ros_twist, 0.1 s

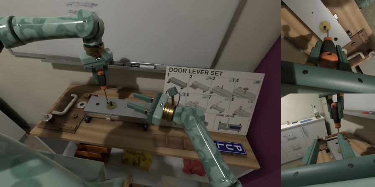R 436 -129 223, 25 97 -1, 97 -25 3, 44. L 515 22 245, -2 -1 -100, -59 81 1, 32. Base. Camera 105 -202 584, 72 10 -69, 15 -99 1

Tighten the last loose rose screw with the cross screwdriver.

right_twist: {linear: {x: 0.000, y: 0.000, z: 0.000}, angular: {x: 0.00, y: 0.00, z: 0.00}}
right_gripper: {position: 0.044}
left_twist: {linear: {x: 0.008, y: 0.000, z: -0.003}, angular: {x: 0.02, y: 0.02, z: 2.13}}
left_gripper: {position: 0.000}
cmd_vel: {linear: {x: 0.000, y: 0.000}, angular: {z: 0.00}}
